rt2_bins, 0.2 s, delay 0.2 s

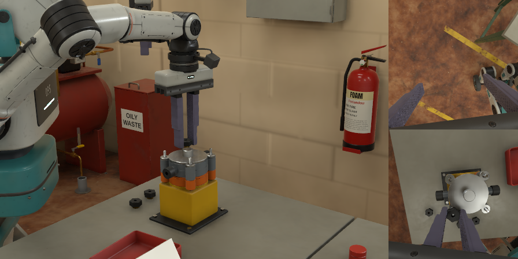R 472 -81 165, 0 0 -100, -81 -59 0, 26. L 351 445 296, 0 0 -100, 0 -100 0, 128. Camera 484 -1299 572, 1 95 -30, 100 -1 -2

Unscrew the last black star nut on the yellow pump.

0 128 128 128 128 128 217 255 128 128 128 128 128 128 0
